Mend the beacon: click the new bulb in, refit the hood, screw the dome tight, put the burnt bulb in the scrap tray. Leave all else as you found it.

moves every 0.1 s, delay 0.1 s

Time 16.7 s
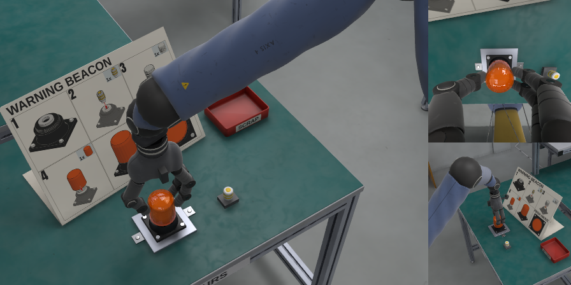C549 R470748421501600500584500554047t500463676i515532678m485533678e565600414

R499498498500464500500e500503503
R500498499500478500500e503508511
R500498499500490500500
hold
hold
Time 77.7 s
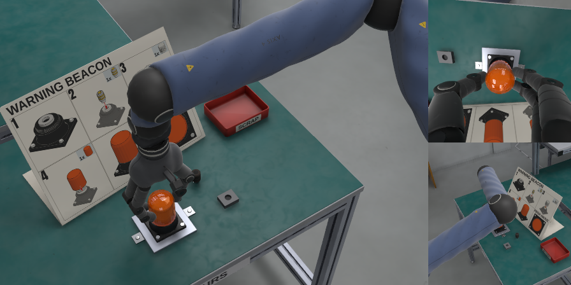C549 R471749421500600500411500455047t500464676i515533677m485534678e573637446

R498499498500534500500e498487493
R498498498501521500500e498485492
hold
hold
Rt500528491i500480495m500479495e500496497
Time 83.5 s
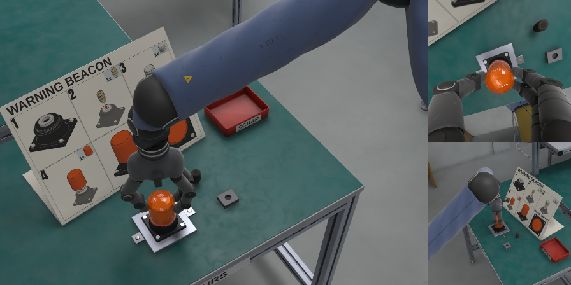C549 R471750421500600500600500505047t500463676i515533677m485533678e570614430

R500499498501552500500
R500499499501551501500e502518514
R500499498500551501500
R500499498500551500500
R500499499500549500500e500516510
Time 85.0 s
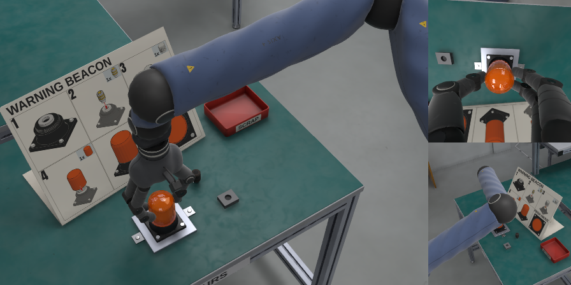C549 R471750421500600500409499458047t500463676i515532677m485533678e573637446

R500499498500538500500e497492495
R500499498500526499500e497485491
R500499498500513499500
R500499501i500479494m500473492
R500499501500502500500
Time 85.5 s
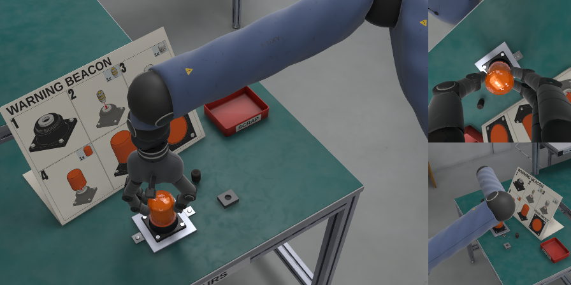C549 R470750420500600500401500512047t500463676i515530677m485534678e572633444

hold
Rt500517496i500489498m500485497
R500498501t500502500i500499500m500498500
Rt500499500i500501500m500501500
Rt500498500i500502500m500502500
R500495501t500497500i500503500m500503500e500495497
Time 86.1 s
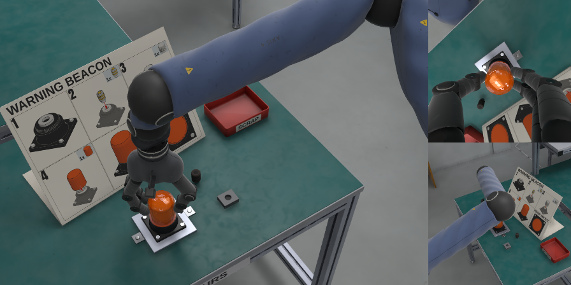C549 R470750420500600500401500513050t500461677i515532678m485536678e573633444

R500488500t500494500i500509500m500507500e501482490
R500477499t500493500i500510500e503474486
R500465498t500497500e505474486
R501461500i500503500e508478489
R503465504t500501500
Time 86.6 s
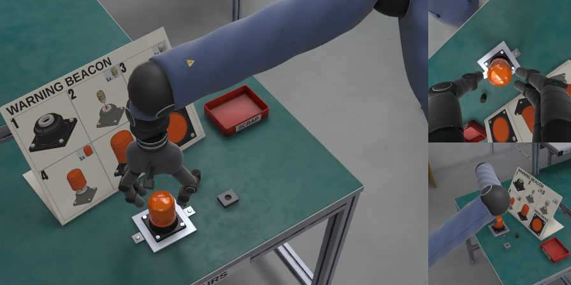C549 R471741421500600500401500514066t500454676i515543678m485542678e574624439

R507477511
R513495521500498500500
R519509530500497500500
R523518537500497499500e520511514
R524520540501497499500e521511514
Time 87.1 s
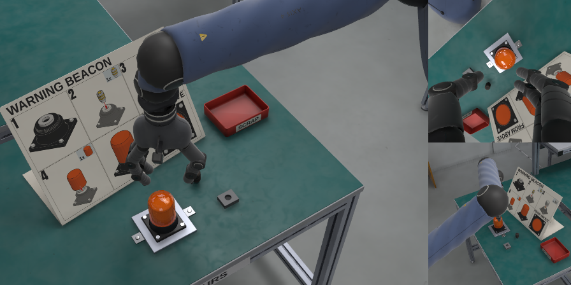C549 R477735432500600499401500511066t500455677i515543678m485543678e584622441

R525520540501497500500e521513515
R524522537501497500500e520515515
R519527529e514520515
R512529520500498500500e508526516
R505524509e502522513
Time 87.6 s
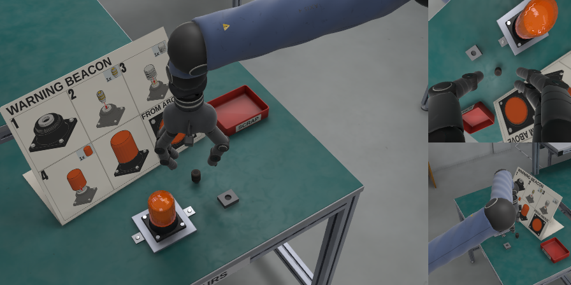C549 R488746449500600500400500507066t500455677i515543678m485543678e592627447

R502516502
R500506498
R500501498501500500500
hold
hold
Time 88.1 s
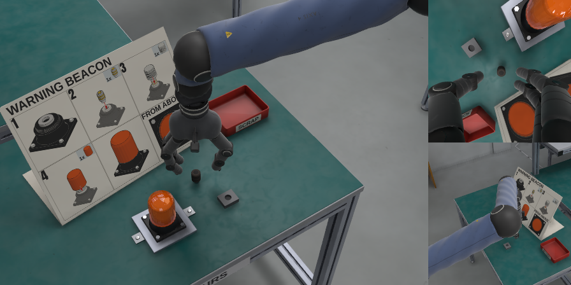C549 R489754452500600500400500506066t500455677i515543678m485543678e593633451

hold
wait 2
R499508498t500508500i500492500m500491500
R499517498t500512500i500488500m500488500
R500521499t500512500i500488500m500488500
R500516499t500512500i500488500m500488500
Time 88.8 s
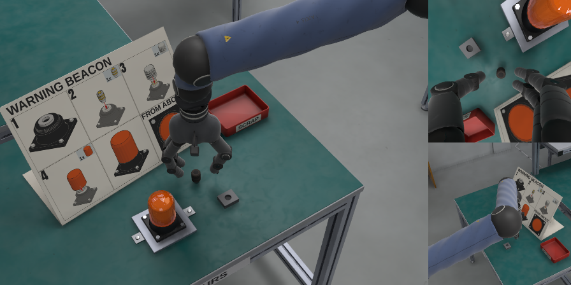C549 R489759452500600500400500506049t500463677i515535678m485535678e592637452

R500509499t500504499i500498499m500497499
Rt500513496i500491497m500490497
Rt500501500i500499500m500499500
Rt500510498i500492499m500491499
Rt500498502i500500502m500500501
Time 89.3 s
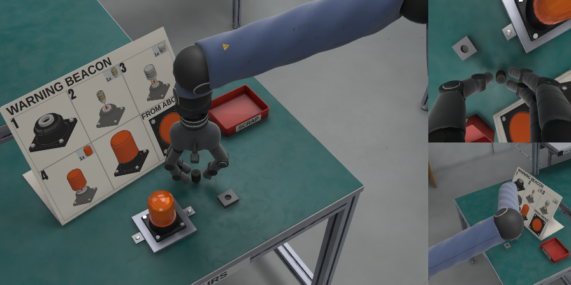C549 R489763452500600500400500506026t500476674i515525676m485524677e591638453

Rt500505499i500496500m500496499
Rt500496502i500501501m500503501
hold
hold
Rt500504500i500496500m500496500
Rt500505500
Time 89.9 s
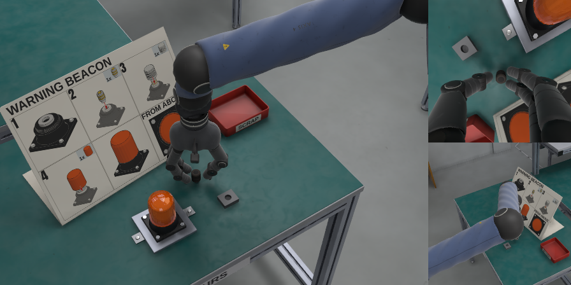C549 R489763452500600500400500506027t500474677i515524678m485524678e592638453

Rt500505500
R501499498t500505500i500496500m500496500
Rt500505500i500496500m500496500
Rt500505500i500496500m500496500
R499498499t500500501i500496500m500499500
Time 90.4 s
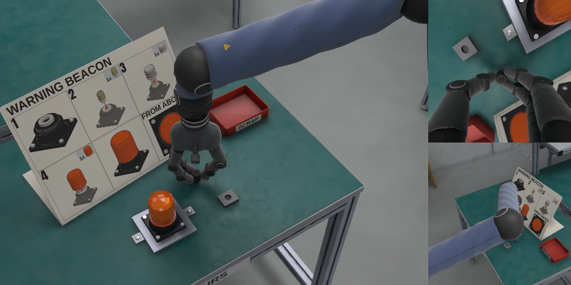C549 R489763452500600500400500506013t500482677i515518678m485518678e592638453

Rt500502499i500499500
Rt500506498i500497499m500496499
Rt500510496i500495498m500494498
R500495499t500507497i500496498m500495498
R500487499500499500500t500507497i500494498m500494498
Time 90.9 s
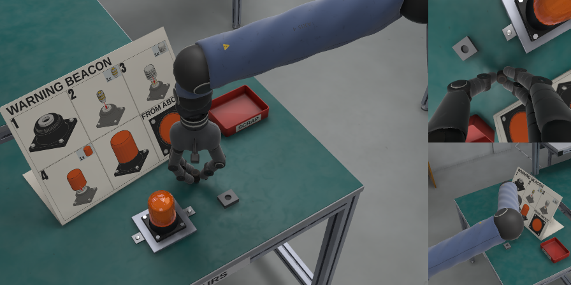C549 R489763452500600500400500506010t500484676i515517678m485517678e592638453

R503478504500495500500e505488495
R506471512500490500500t500506498e509482493
R512472524500483500500
R517479536500476500500
R521487543500472499500t500508497i500494498m500493498
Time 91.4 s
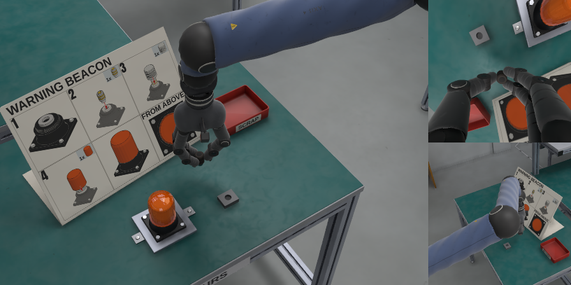C549 R493751459500600500401500487010t500484676i515517678m485517678e596631450

R522491546500471499500t500509497i500493498e512492497
R522492546501471500500t500509496i500492497m500492497e511494498
R522492546501471500500e513505505
R522494546501471500500e511509507
R522496546501471500500e507507505
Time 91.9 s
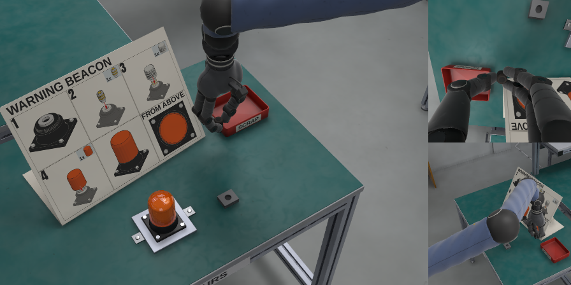C549 R504747484500600499421499439010t500484676i515516678m485517678e604628450

R522498545501472499500e506512507
R521499542501473499500e503513507
R517503534501478500500e499509505
R510506522501485500500e498509504
R504506510501491500500e498512506
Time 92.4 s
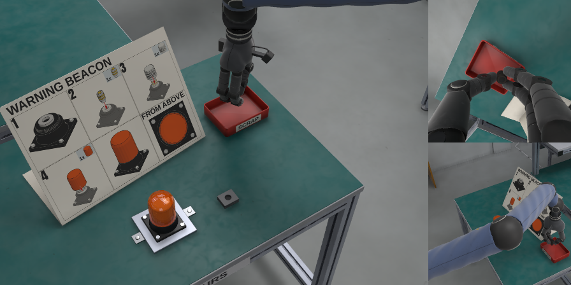C549 R515748505500600499455499410010t500484676i515516678m485517678e608632453

R501503503
hold
R500498498
hold
R499503500
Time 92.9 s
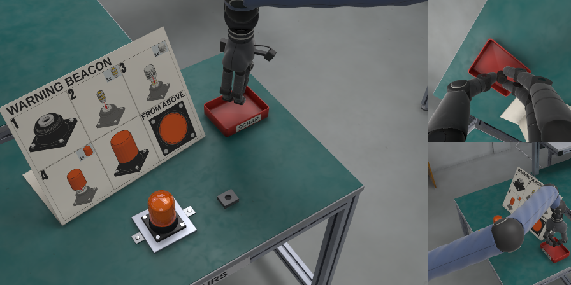C549 R515750507500600500460500408010t500484676i515516678m485517678e608635454

R498510503
R498518504
R498524502
R499524499e499524511
R500517498e501523510
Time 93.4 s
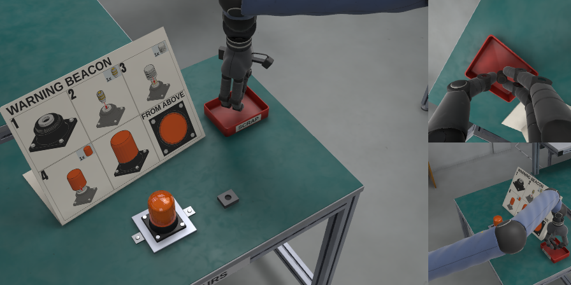C549 R514760509500600500460500408010t500484676i515516678m485517678e607641457

R501508499e501517507
R500502499e499510504
hold
hold
hold
